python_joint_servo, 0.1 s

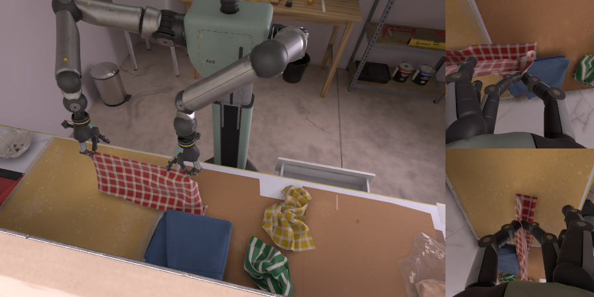R joints -32 111 12 111 -52 1 -57, 478 -479 1074, 22 -1 -98, -98 1 -22, 0, tips 0 -8 145, 23 77 145, 0 7 148, -23 84 143. L joints 116 -7 -125 98 -51 12 89, 488 -70 1077, 15 0 -99, 26 97 4, 0, tips 0 11 143, 23 -78 145, 0 -2 146, -23 -78 145. Torso joints 893. Base. Camera 1030 170 1979, -60 -12 -79, -20 98 1
right.servo_j([-0.563, 1.933, 0.201, 1.937, -0.913, 0.025, -0.999])
right.gripper.move(0.000)
right.move_thumb(0.000, -0.008, 0.145)
right.move_index(0.023, 0.077, 0.145)
right.move_middle(0.000, 0.007, 0.148)
right.move_ring(-0.023, 0.084, 0.143)
left.servo_j([2.027, -0.124, -2.175, 1.713, -0.894, 0.210, 1.558])
left.gripper.move(0.000)
left.move_thumb(0.000, 0.011, 0.143)
left.move_index(0.023, -0.078, 0.145)
left.move_middle(0.000, -0.002, 0.146)
left.move_ring(-0.023, -0.078, 0.145)
torso.move(0.893)
base.move(0.000, 0.000, 0.000)

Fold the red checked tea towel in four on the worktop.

right.servo_j([-0.472, 1.859, 0.120, 2.000, -0.962, -0.033, -1.019])
right.move_thumb(0.000, 0.017, 0.131)
right.move_middle(0.000, -0.031, 0.122)
right.move_ring(-0.023, 0.089, 0.140)
left.servo_j([2.018, -0.135, -2.173, 1.782, -0.882, 0.176, 1.613])
left.move_thumb(0.000, -0.009, 0.132)
left.move_index(0.023, -0.079, 0.145)
left.move_middle(0.000, 0.030, 0.123)
